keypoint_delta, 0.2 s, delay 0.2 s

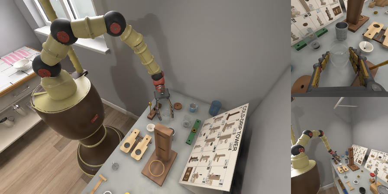R 69 798 552, 15 62 -77, -98 0 -18, 68. Base. Camera 838, -6 74 68, 100 8 0

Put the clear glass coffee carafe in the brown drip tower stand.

R500485500491499498510500502 B500500500
